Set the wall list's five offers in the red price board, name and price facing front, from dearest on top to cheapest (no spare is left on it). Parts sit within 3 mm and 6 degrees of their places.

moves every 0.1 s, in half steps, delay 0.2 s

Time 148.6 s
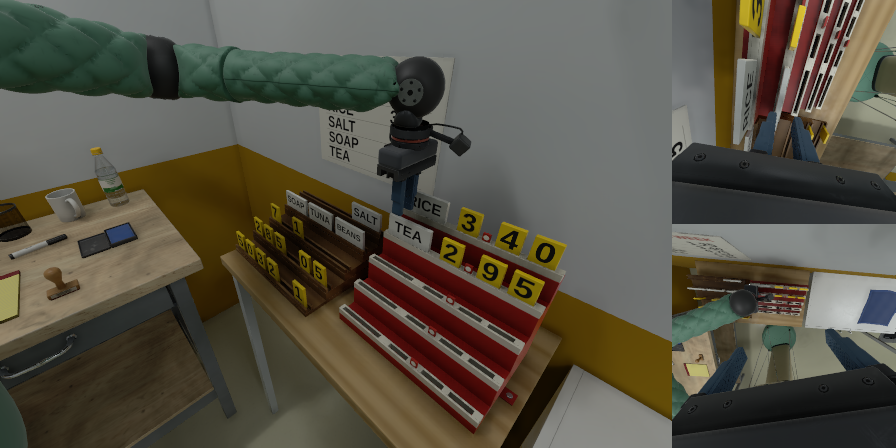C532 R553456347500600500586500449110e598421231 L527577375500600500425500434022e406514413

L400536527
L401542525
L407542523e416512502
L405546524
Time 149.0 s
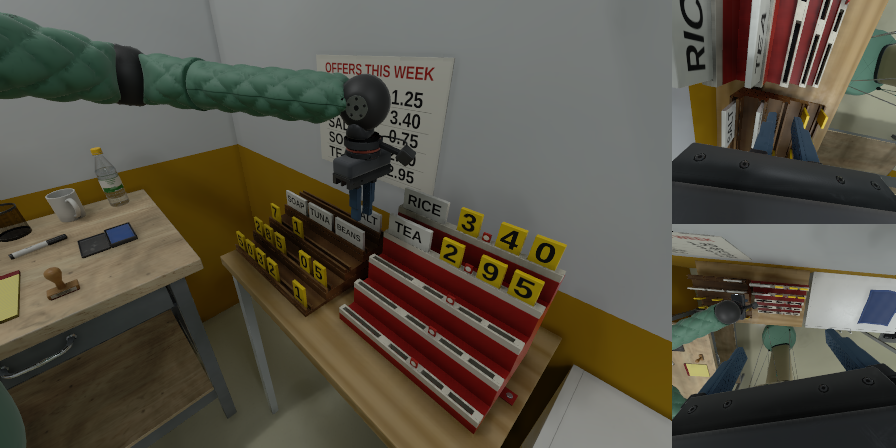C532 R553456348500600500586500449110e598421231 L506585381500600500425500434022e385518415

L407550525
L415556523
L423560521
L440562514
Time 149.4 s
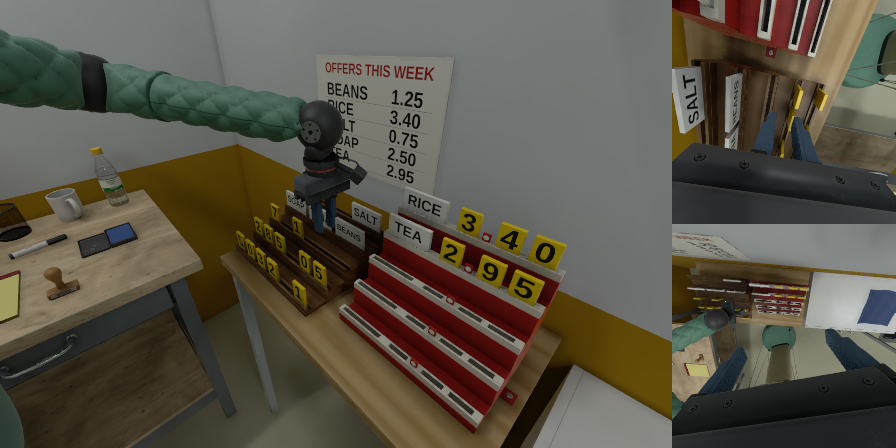C532 R553456347500600500586500449110e598421231 L487596387500600500425500433022e365520414

L461556511
L480540503
L494524500
L498512499
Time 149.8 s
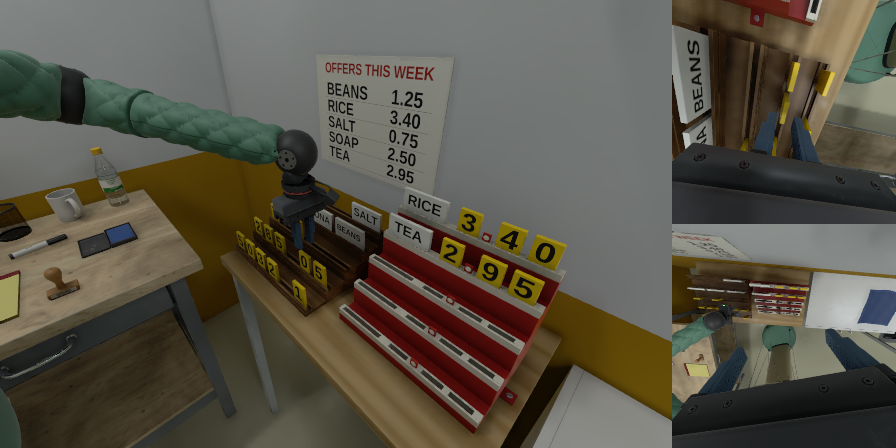C532 R553456348500600500586500449110e598421231 L478608389500600500425500434022e357525412

hold
L498498499
hold
hold
hold
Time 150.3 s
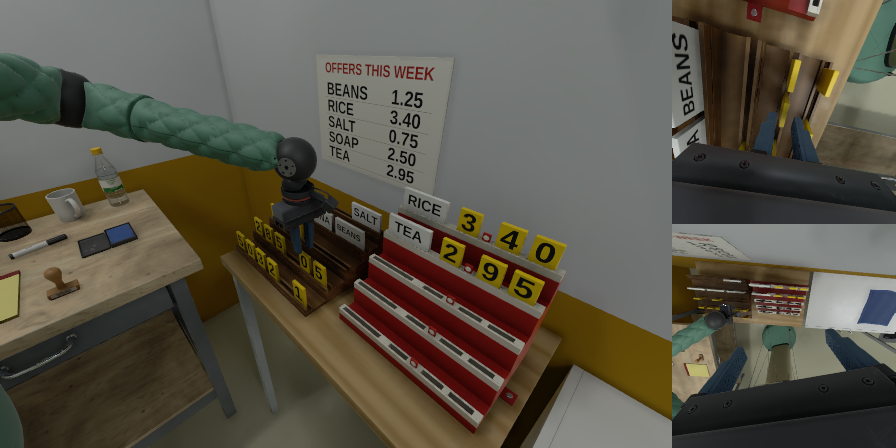C532 R553456348500600500586500449110e598421231 L478610389500600500425500433022e357526411

hold
hold
L499498498
L501498498
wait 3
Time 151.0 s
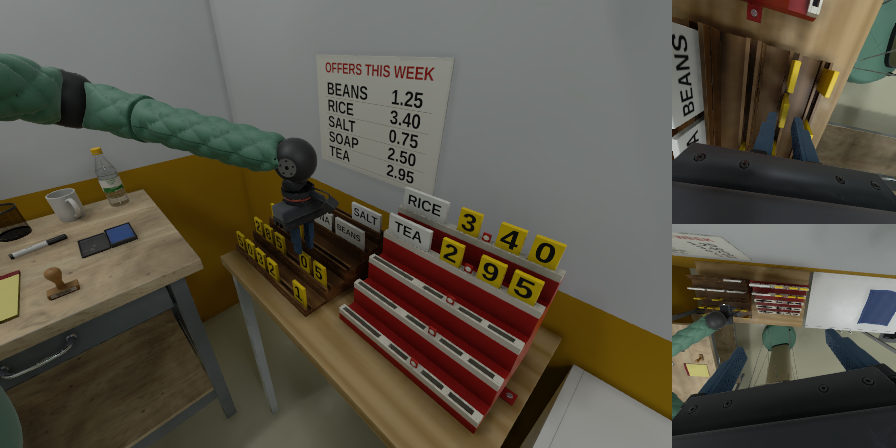C532 R553456348500600500586500449110e598421231 L478610389500600500425500434022e357526411

L498508499e511502501
L498520499
L498530499
L498534499
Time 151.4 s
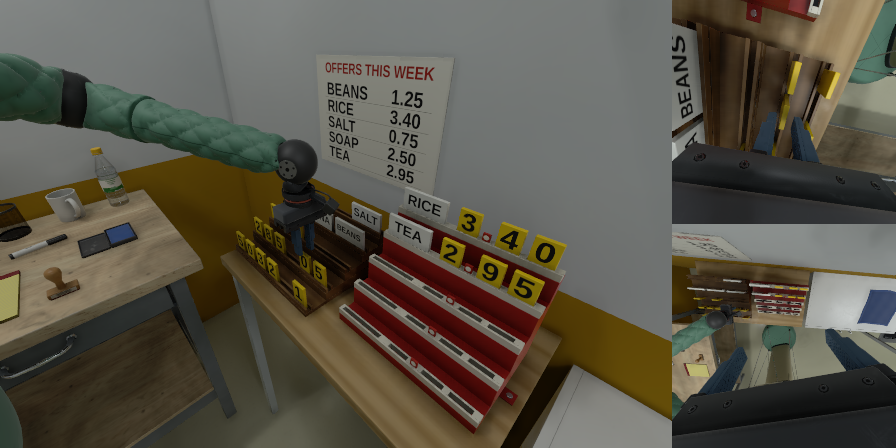C532 R553456348500600500586500449110e598421231 L478612389500600500425500434022e358527411

L498530499
L498522499
hold
hold
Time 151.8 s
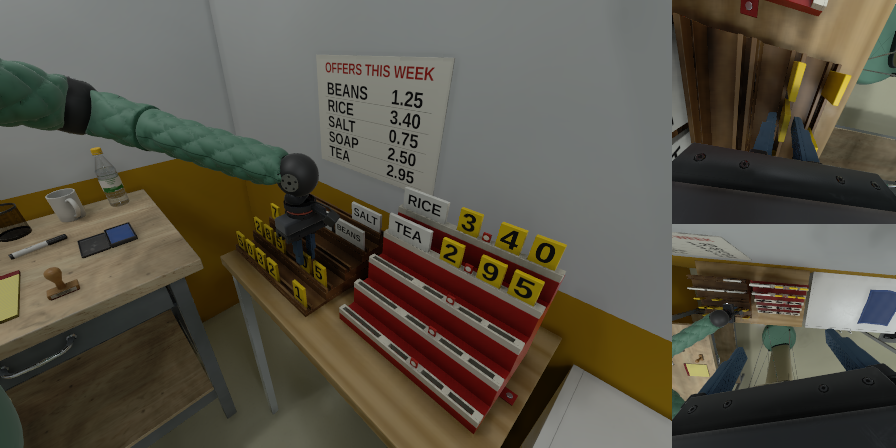C532 R553456348500600500586500449110e598421231 L479619389500600500425500433022e359530411

L498498499
L498498499500500500478
hold
hold
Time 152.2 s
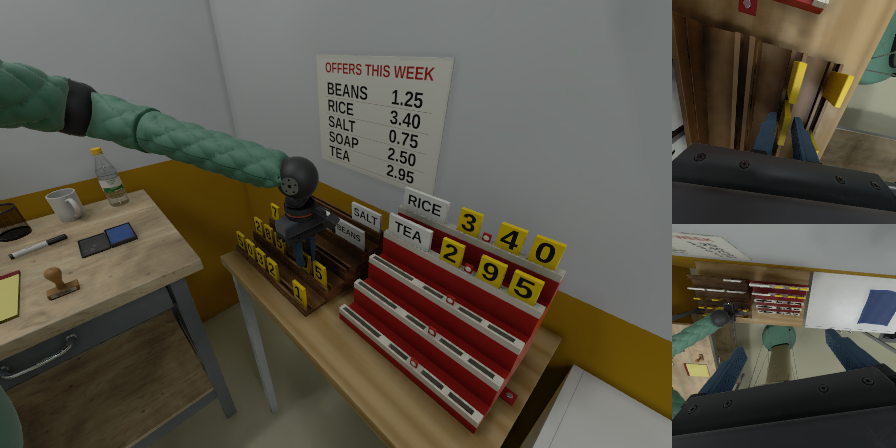C532 R553456348500600500586500449110e598421231 L478620389500600500425500433016e359530410

hold
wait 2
L498484499
L498464499
L499436498
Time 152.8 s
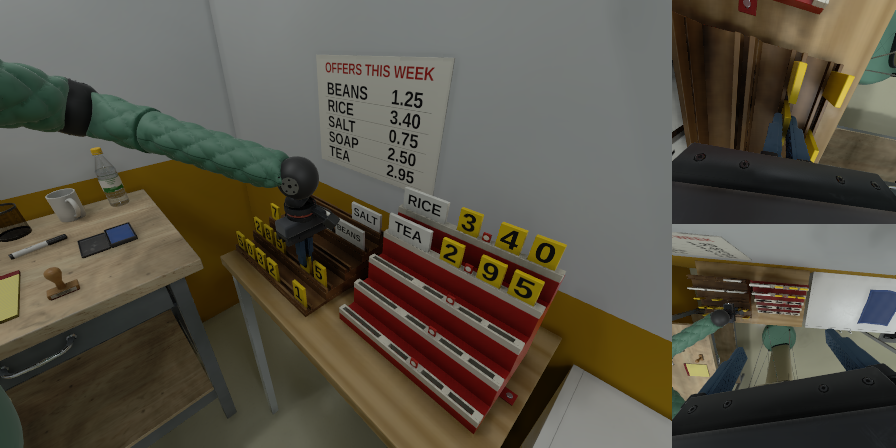C532 R553456348500600500586500449110e598421231 L478619389500600500425500434007e358530411

L503414495e505462511
L517402485e521456515
L533406470
L554424456
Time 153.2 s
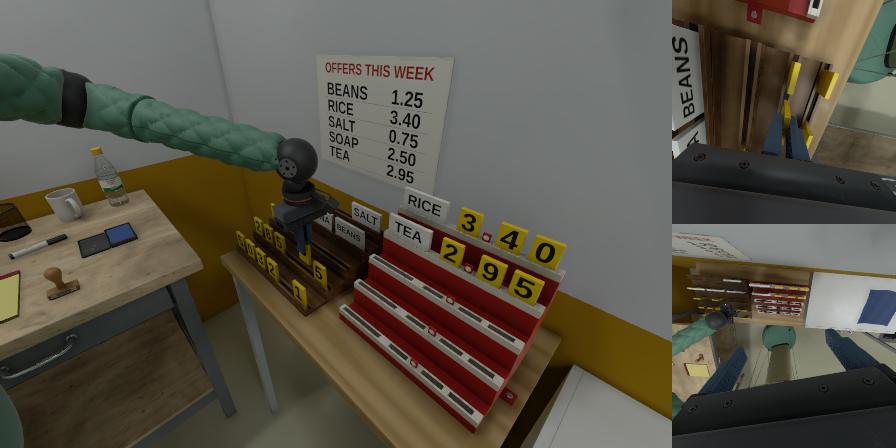C532 R553456348500600500586500449110e598421231 L479605389500600500425500433007e359522413

L570438446
L578462437
L585476433e608508500
L585486431e611508495
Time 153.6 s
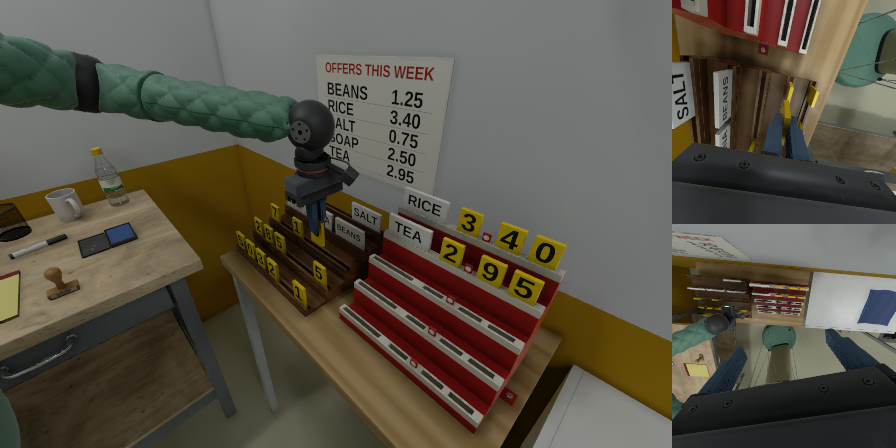C532 R553456348500600500586500449110e598421231 L492590379500600500425500433007e375520415

L583492432
L584494429
L585496433
L583496434
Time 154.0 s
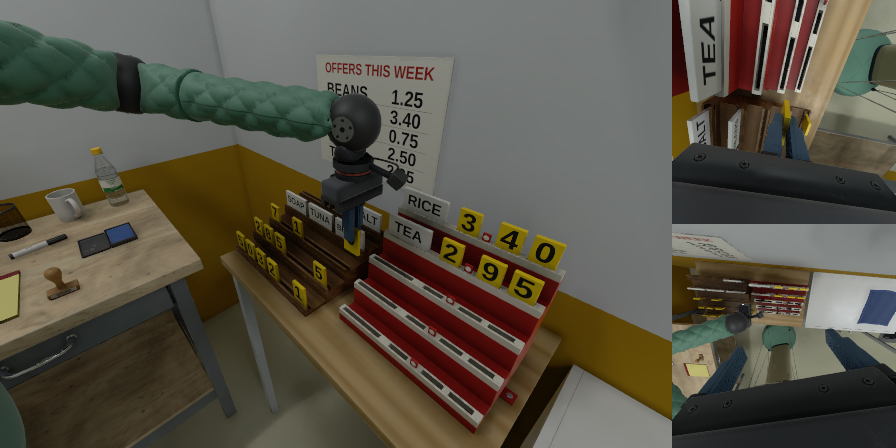C532 R553456348500600500586500449110e598421231 L511588365499600500425499434007e398522412

L585498431e608512469
L583498434e605508465
L585498431
L585500431
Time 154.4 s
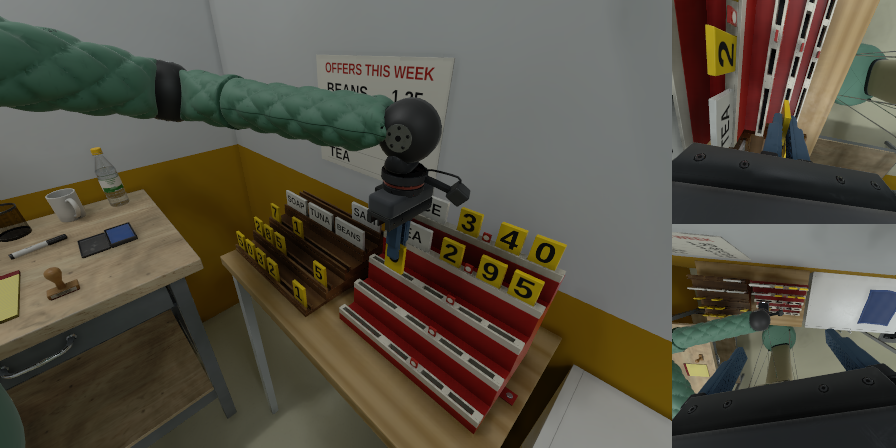C532 R553456348500600500586500449110e598421231 L529588350499600500425499434007e420524406

L583502434
L582506434
L578510435e591512444
L566516445e577512448
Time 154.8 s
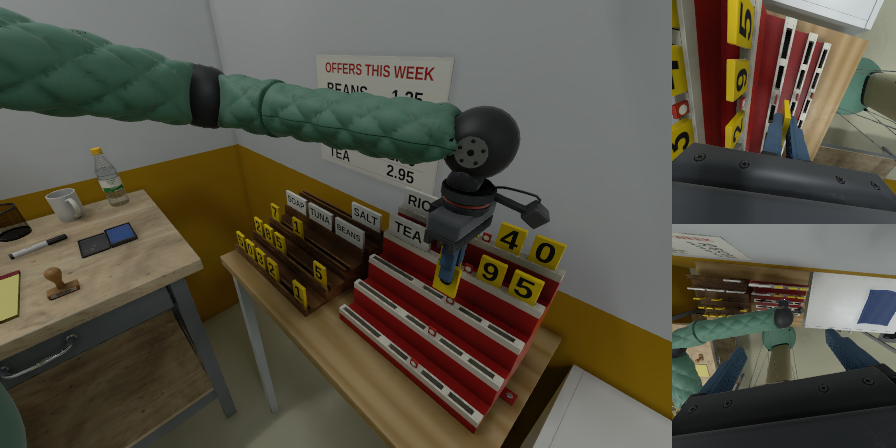C532 R553456347500600500586500449110e598421231 L548589336499600500425499433007e441527396

L551518459e559512457
L529518476e535516470
L511514489
L499508498
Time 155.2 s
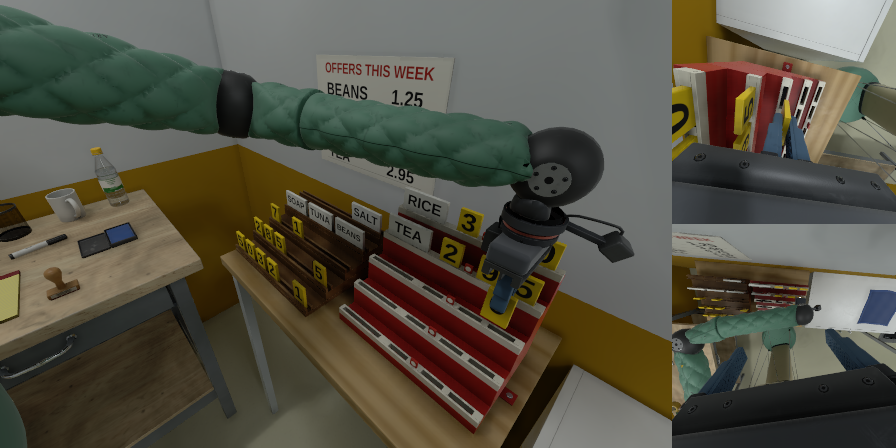C532 R553456347500600500586500449110e598421232 L562593325499600500425499434007e453528387

L498504499
hold
hold
hold
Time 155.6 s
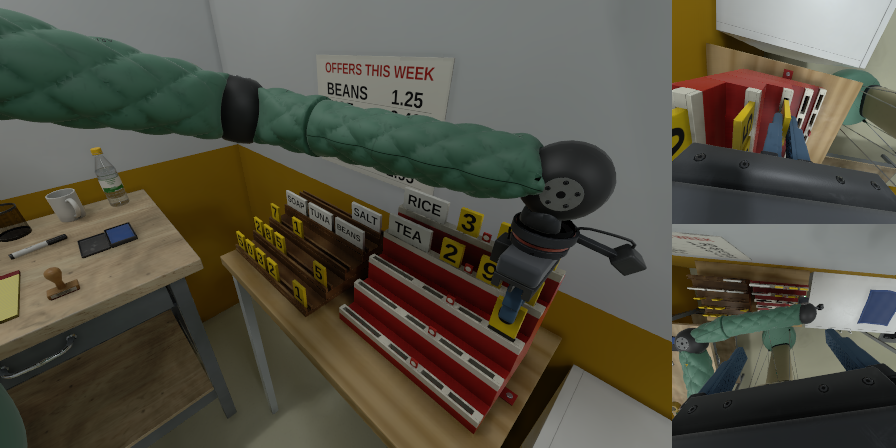C532 R553456348500600500586500449110e598421232 L563595325500600500425500433007e453529387

hold
hold
hold
L494496500
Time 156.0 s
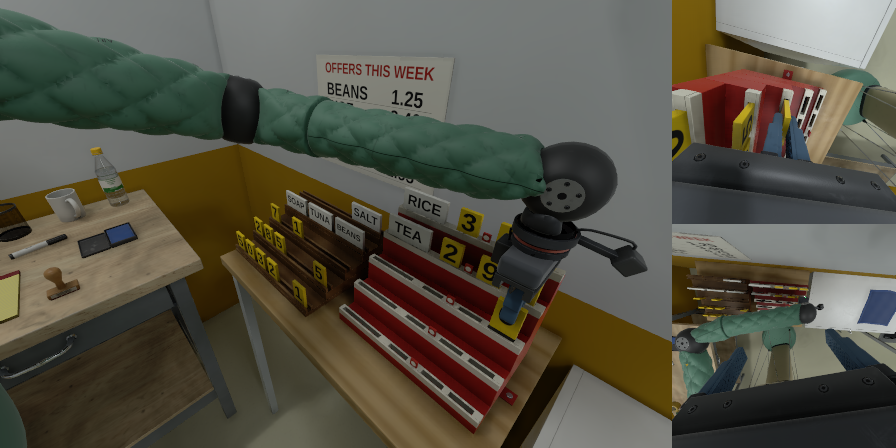C532 R553456347500600500586500449110e598421232 L563595324500600500425500434007e453529387

L494496500
hold
hold
L498500499
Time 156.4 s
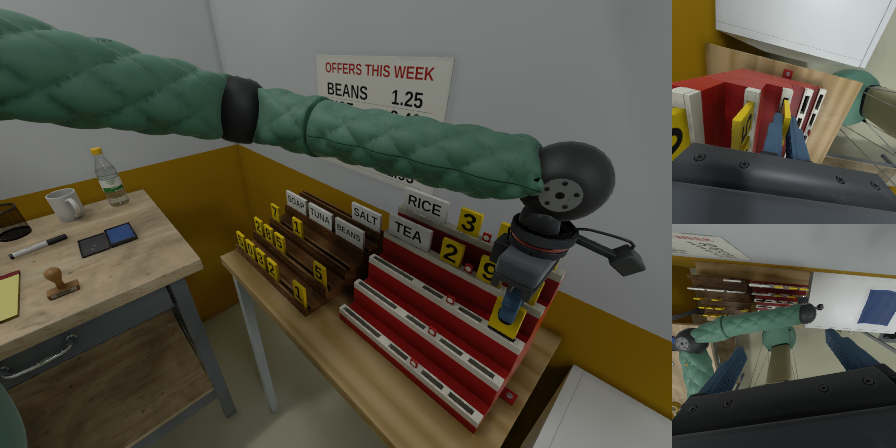C532 R553456348500600500586500449110e598421232 L563595325500600500425500433007e453530387

L498504499
L498508499
L498512499
L498514499
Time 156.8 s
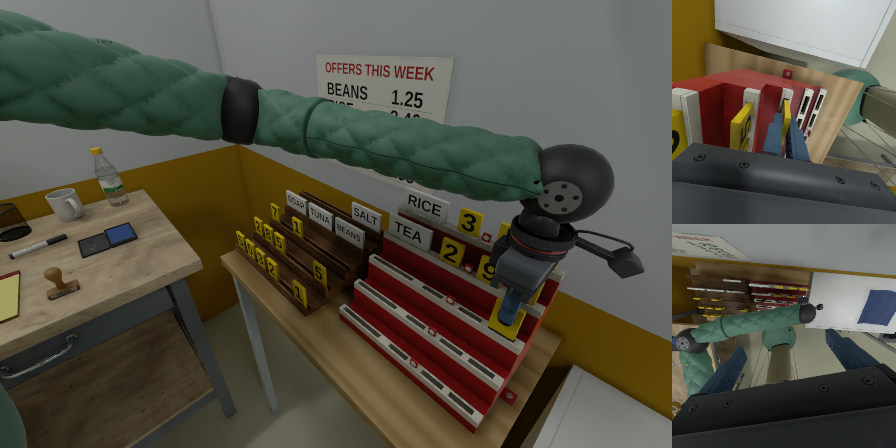C532 R553456347500600500586500449110e598421232 L563597324500600500425500434007e453530387

L498514499
L498508499
L498502499
hold
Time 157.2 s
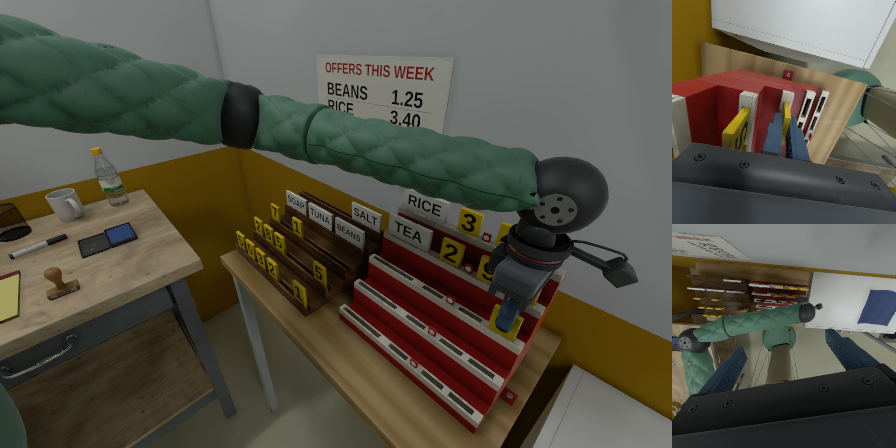C532 R553456348500600500586500449110e598421232 L563600324500600500425500433007e453532386

hold
L496498499500500500510
L496498499500500500506
hold
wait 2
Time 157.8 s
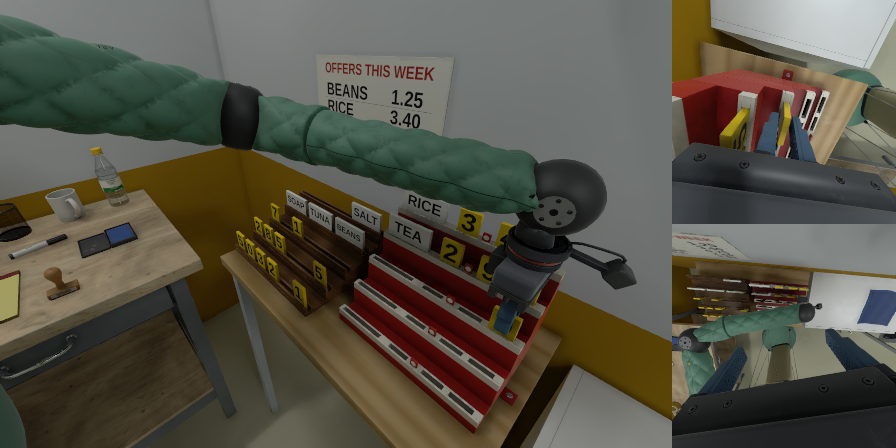C532 R553456348500600500586500449110e598421232 L563600324500600500425500433017e453532386

hold
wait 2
L498482499502500499509
L498466499
L498450501
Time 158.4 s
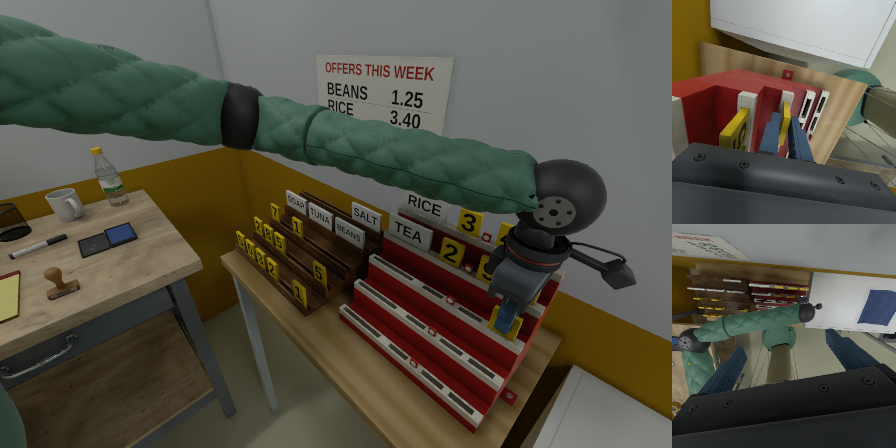C532 R553456348500600500586500449110e598421232 L563600324500600500425500433013e453532386

L493444504
L475452515
L455466531e465484530
L434480553e439488544
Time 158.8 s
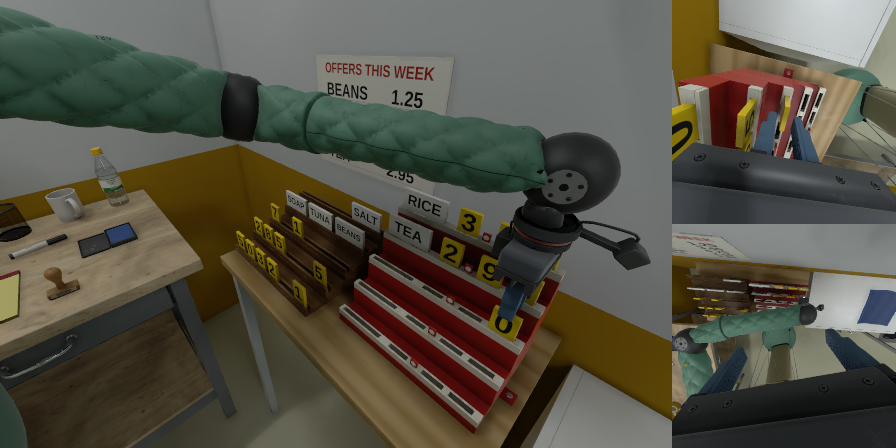C532 R553456347500600500586500449110e598421232 L562590325500600501425500434022e452527389

L418490566e422496548
L410500572498500501500e408500550
L411506570
L413510567
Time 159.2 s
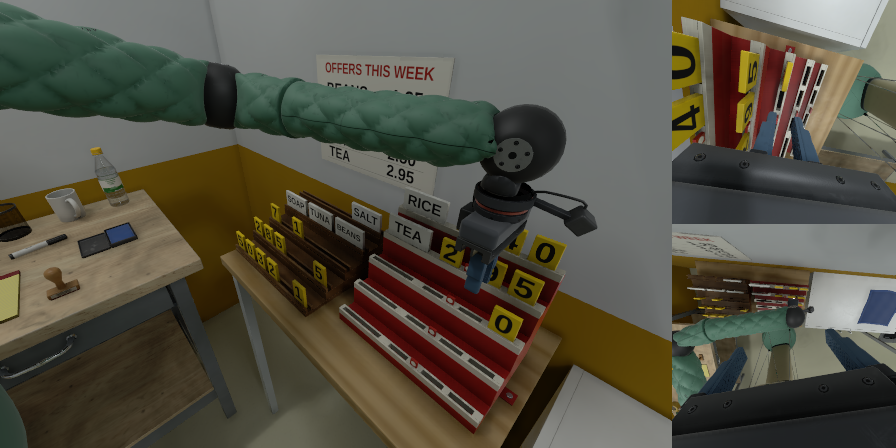C532 R553456348500600500586500449110e598421232 L548587337500600501425501433022e434525400

L411514568
L411514570
L413514569e406496528
L411514570
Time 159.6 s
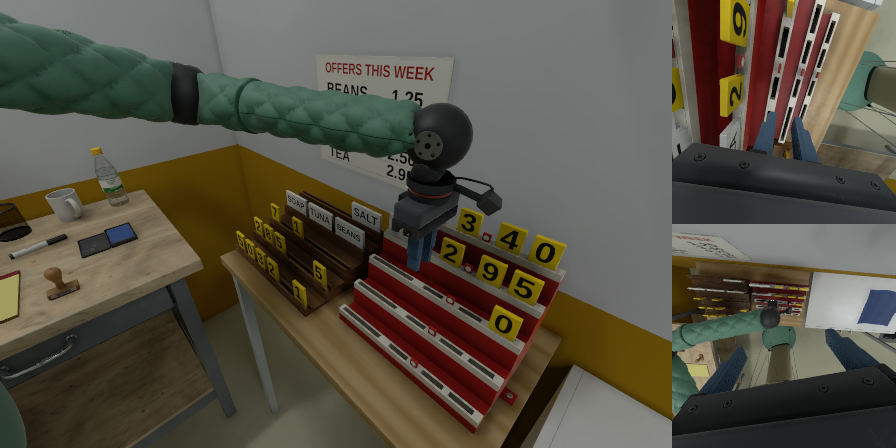C532 R553456348500600500586500449110e598421231 L529590352500600500425500434022e413525408

L413512569
L409514570
L411514570
L413516569e405494507
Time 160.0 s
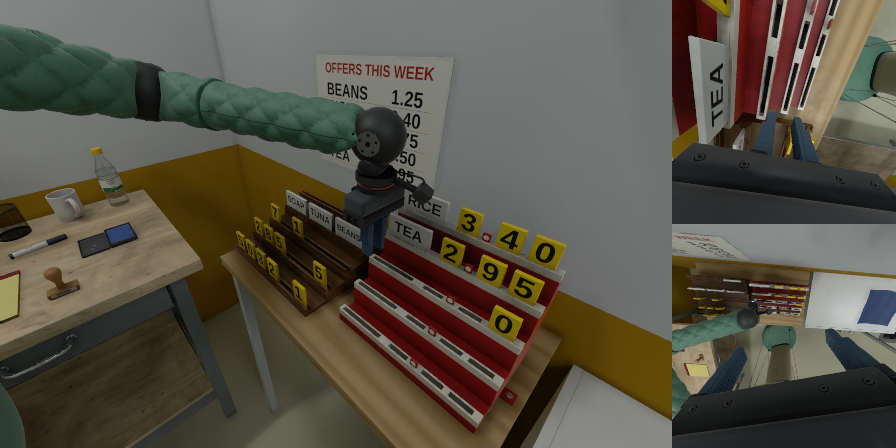C532 R553456348500600500586500449110e598421231 L511593368500600500425500434022e391524413

L413514569e408488504
L411516570e407490501
L413518569e414492496
L411520570
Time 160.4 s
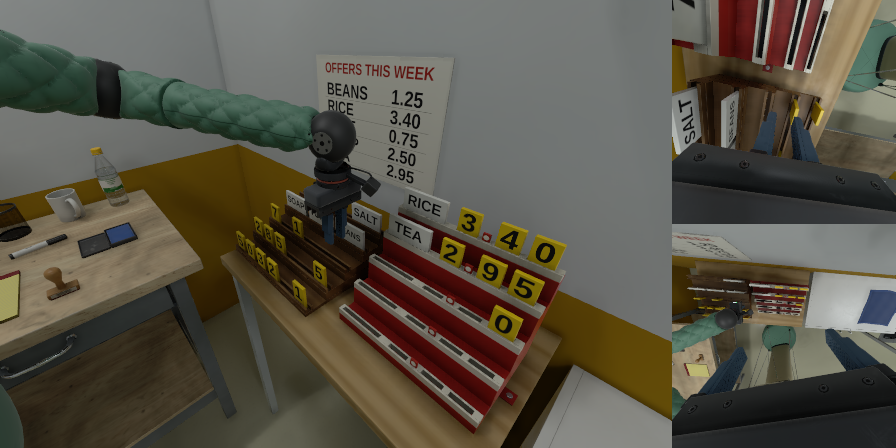C532 R553456348500600500586500449110e598421231 L492597383500600500425500434022e369521414

L413518569
L413522569
L418524564
L430528554e447496488
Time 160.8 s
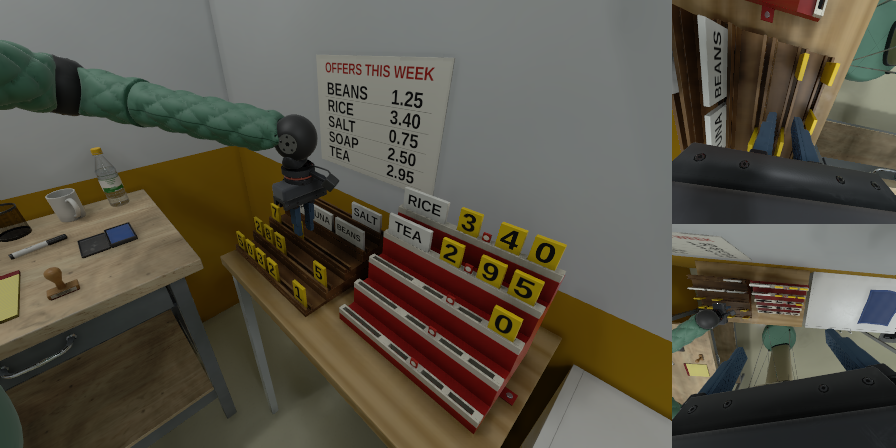C532 R553456348500600500586500449110e598421231 L474602398500600500425500434022e349520412

L445526542
L468522525
L482518511
L495508504
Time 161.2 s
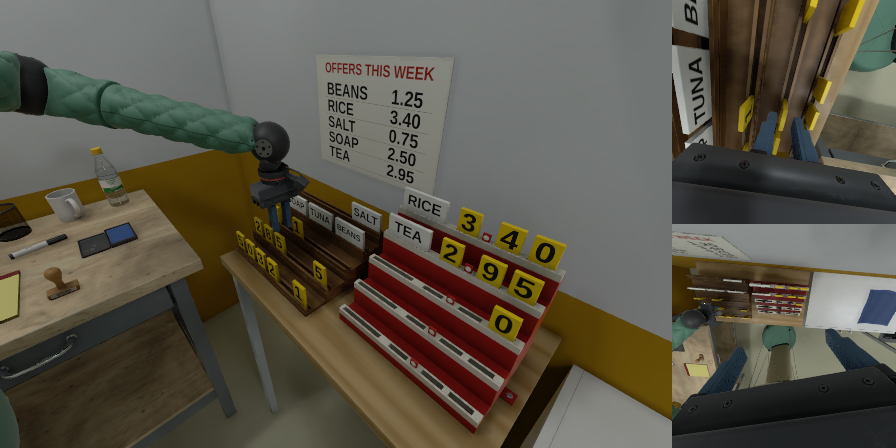C532 R552456348500600500586500449110e598421231 L460608409500600500425500434022e338519409

hold
hold
hold
hold
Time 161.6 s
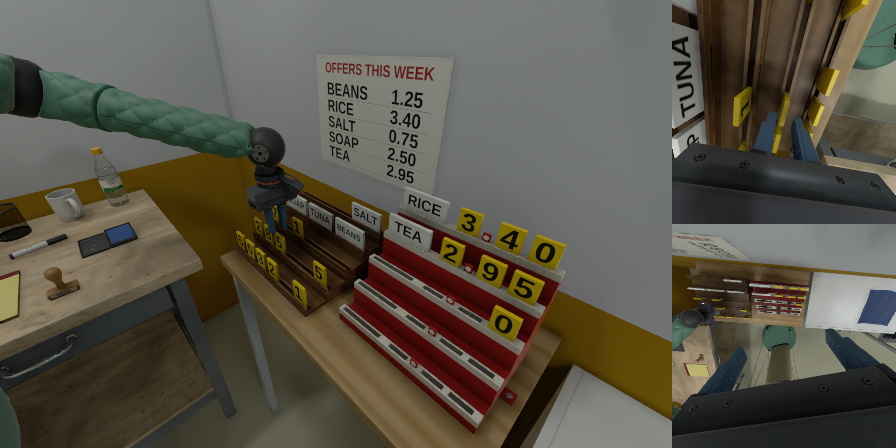C532 R553456348500600500586500449110e598421231 L459610410500600500425500434022e337519409

hold
L499498498
L503498495
hold
L501498498
hold
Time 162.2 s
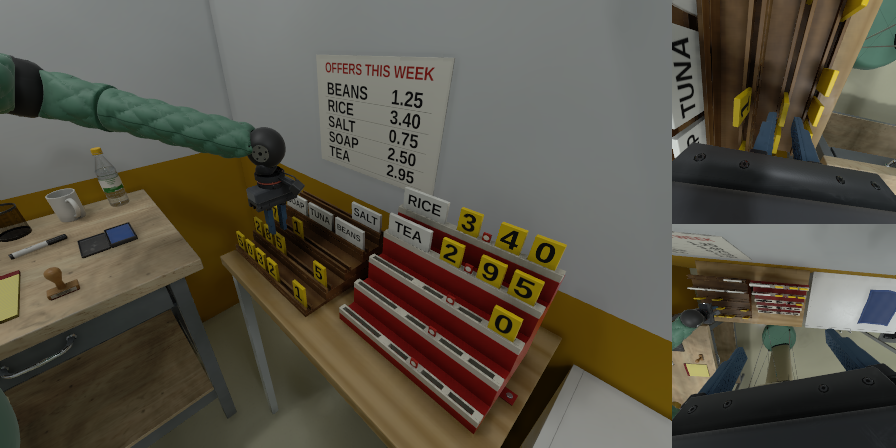C532 R553456348500600500586500449110e598421231 L460610410500600500425500434022e338520409

hold
L497508497
L498520499
L499532498
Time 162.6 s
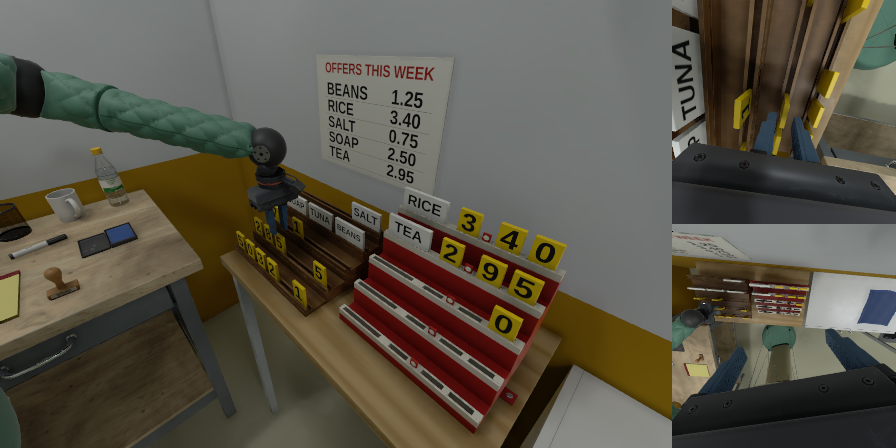C532 R553456348500600500586500449110e598421231 L460610410500600500425500434022e338520409

L499536498
L498530499
L498520499
L499508498
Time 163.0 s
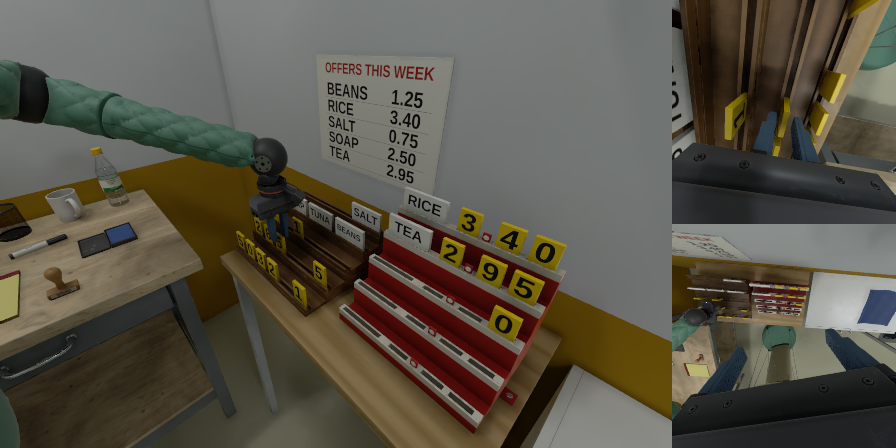C532 R553456348500600500586500449110e598421231 L460617410500600500425500434022e339524408

hold
hold
L499498496500500500478
hold
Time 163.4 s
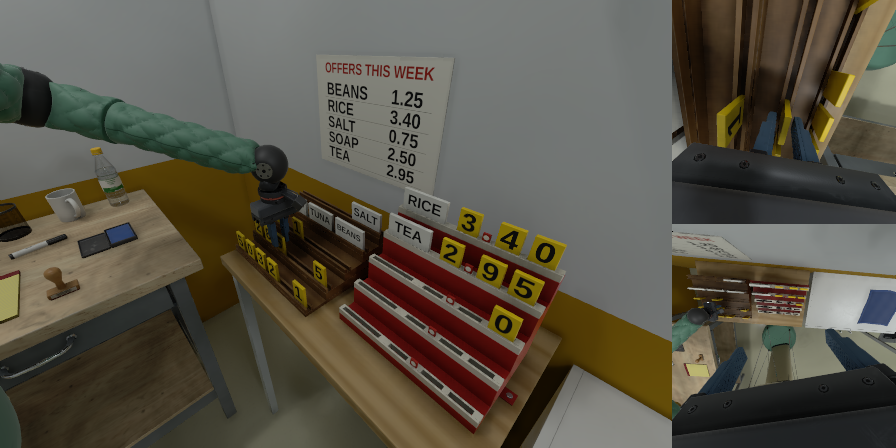C532 R553456348500600500586500449110e598421231 L460619410500600500425500434022e339524408

hold
hold
hold
hold
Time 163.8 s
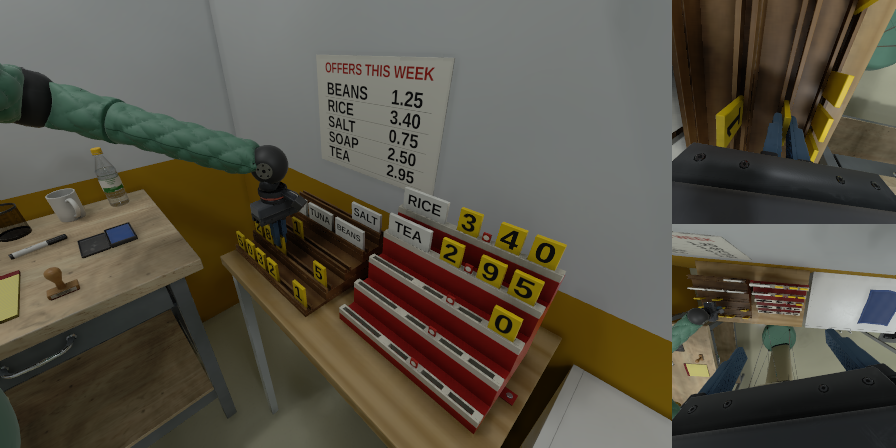C532 R553456348500600500586500449110e598421231 L460620410500600500425500433007e340524408

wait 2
L499482498
L499464498
L505442495e506476509
L513428486e516472512
L537424469e538478517
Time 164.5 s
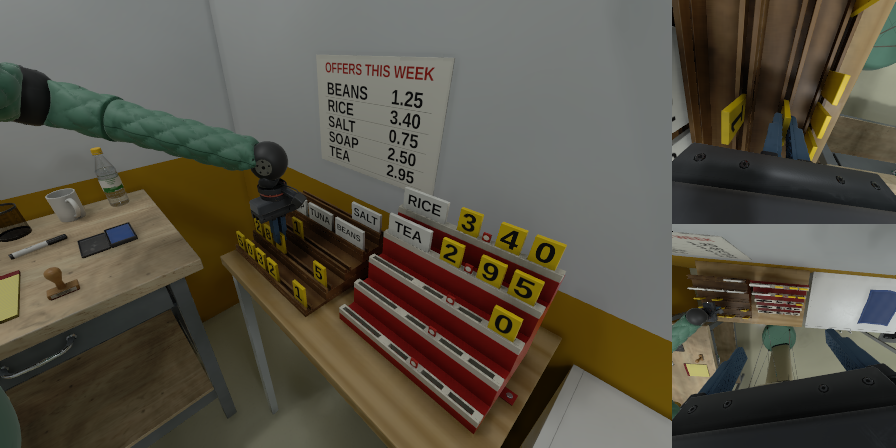C532 R553456348500600500586500449110e598421231 L460615410500600500425500434007e339521409

L559432451e561490519
L574446438e580500520
L583456432e588508518
L585466431e597508515
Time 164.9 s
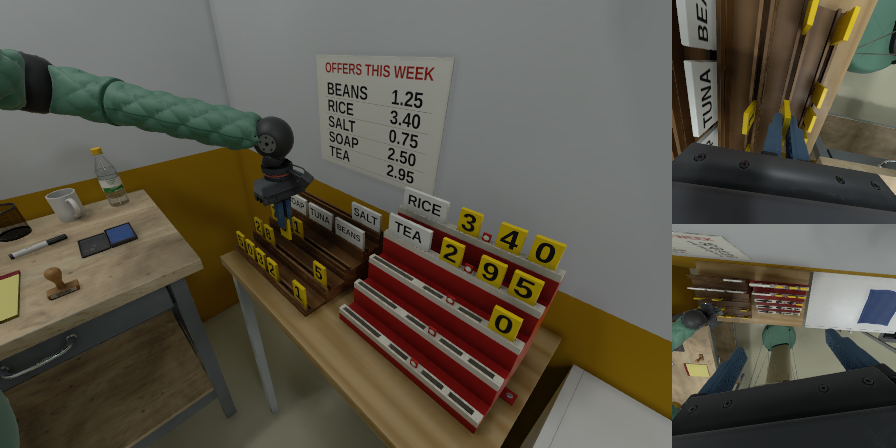C532 R552456348500600500586500449110e598421231 L469600402500600500425500433007e349518412

L584470429e601508512
L586476427e606510508
L584478429
L586480429
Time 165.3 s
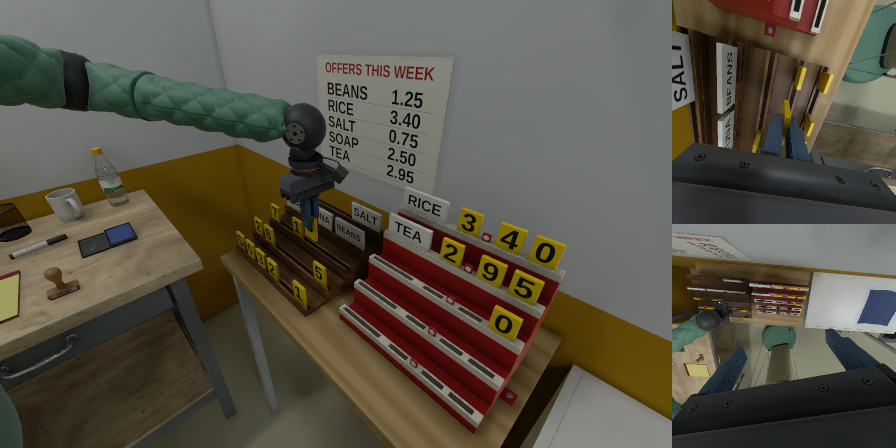C532 R553456348500600500586500449110e598421231 L488594388499600500425500433007e369519415

L584484427
L584484429
L584484429e610508485
L586484429e611506480
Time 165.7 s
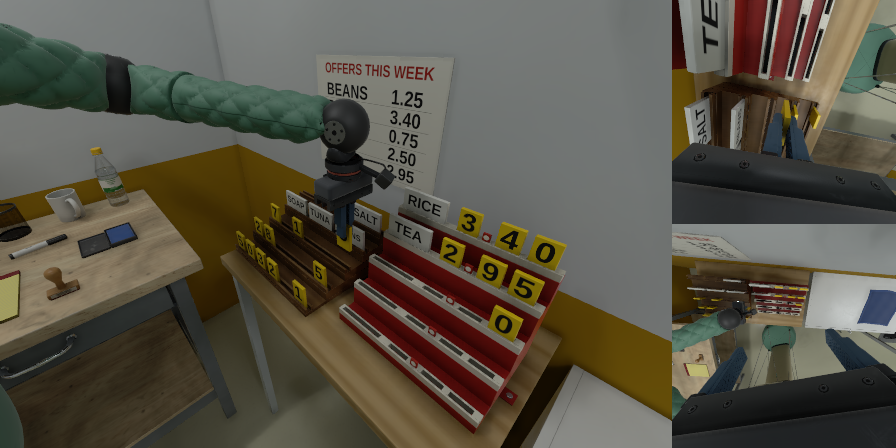C532 R553456347500600500586500449110e598421231 L507590372499600500425499434007e391522413

L584484429e611510474
L586486427e610510470
L584486429e605506467
L586484427
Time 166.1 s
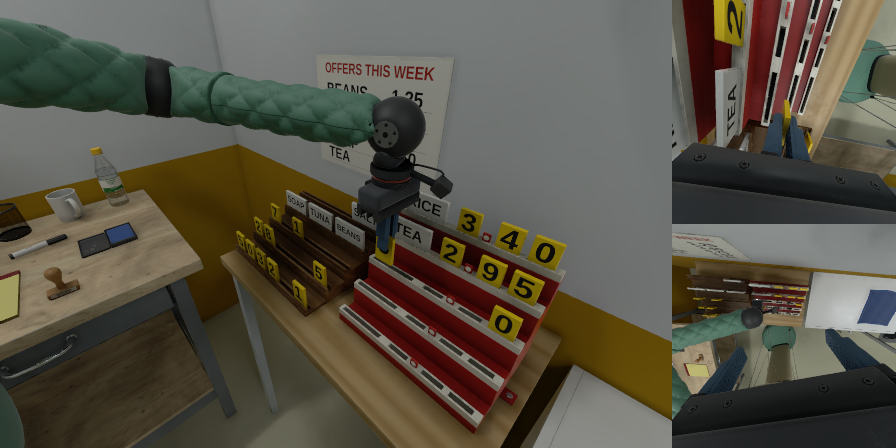C532 R553456348500600500586500449110e598421231 L526588357499600500425499434007e414522408

L582488430
L581496432
L571508441
L549526458
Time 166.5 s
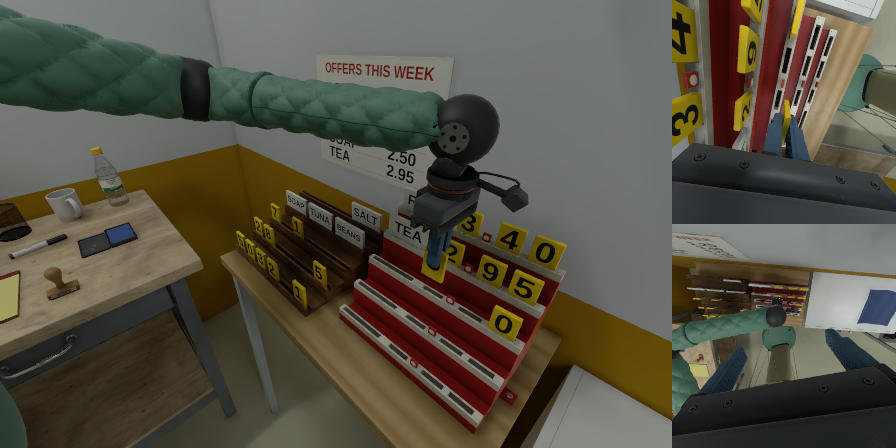C532 R553456347500600500586500449110e598421231 L544586342499600500425499434007e436524400

L525538477
L508536490
L499522496e506510492
L496510499
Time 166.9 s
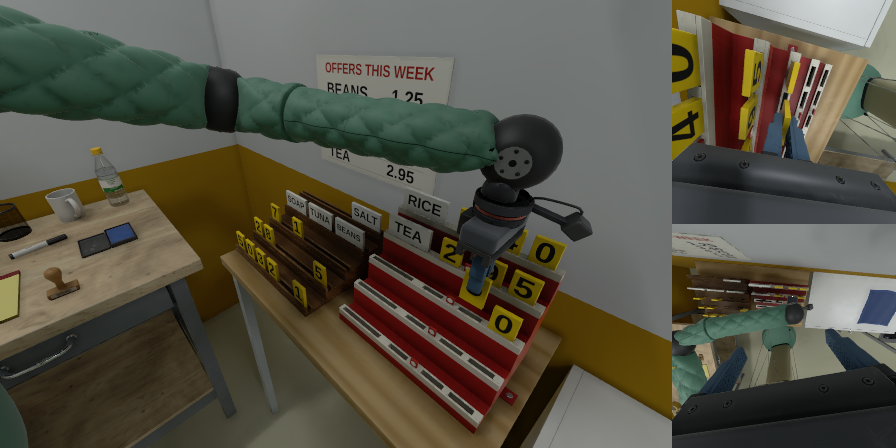C532 R553456347500600500586500449110e598421232 L554592334499600500425499433007e443528394

L498502499
hold
hold
hold
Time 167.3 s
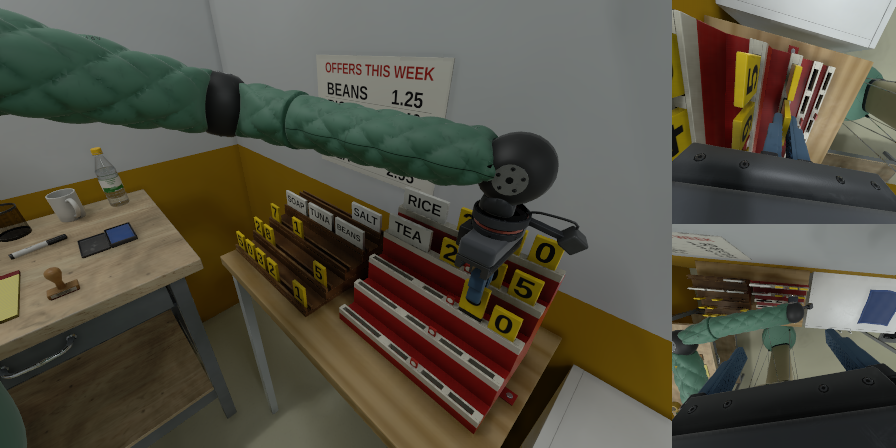C532 R553456348500600500586500449110e598421231 L554595334500600500425500434007e444528394

hold
hold
hold
L494496500
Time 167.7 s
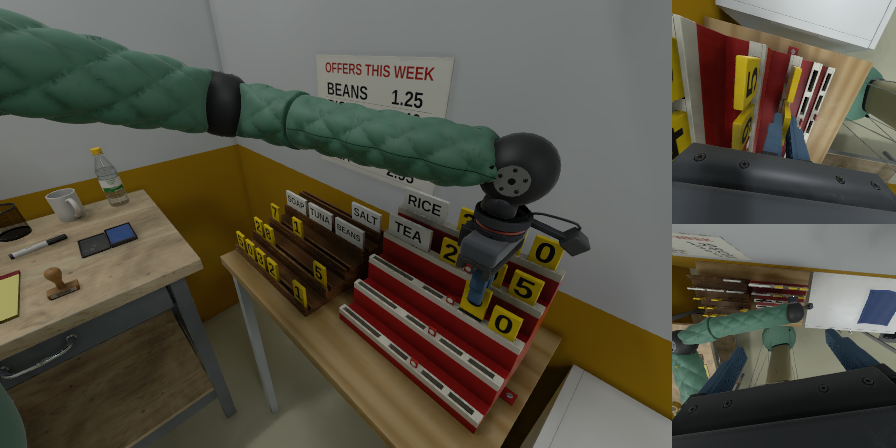C532 R553456347500600500586500449110e598421232 L554595334500600500425500434007e444528394

L494496502
hold
hold
hold
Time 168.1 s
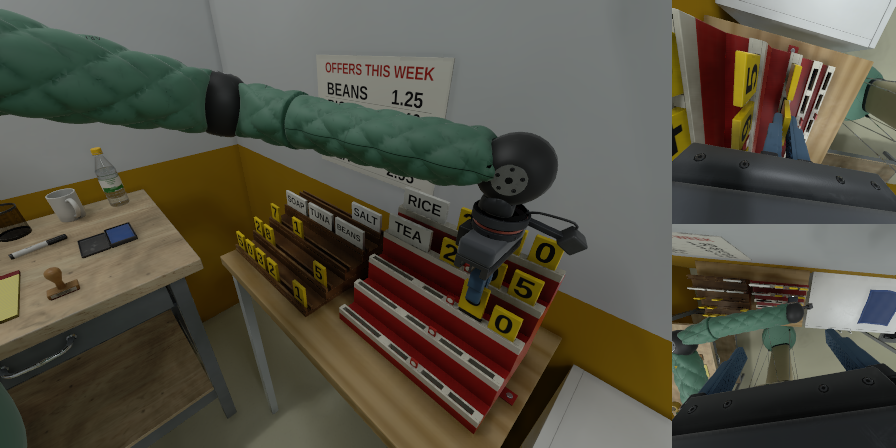C532 R553456348500600500586500449110e598421231 L554595334500600500425500433007e443528394

L498500499
L498504499
L498510499
L498514499
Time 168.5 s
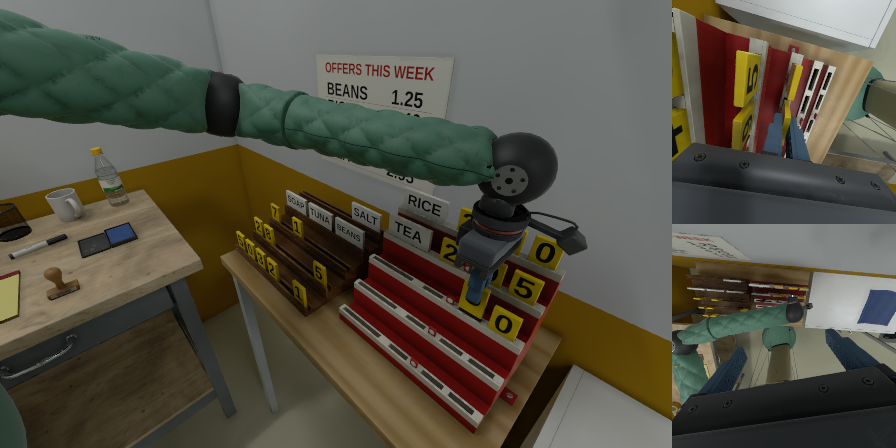C532 R553456348500600500586500449110e598421232 L554596334500600500425500434007e443528394

L498516499
L496514499
L496508499
L498504499
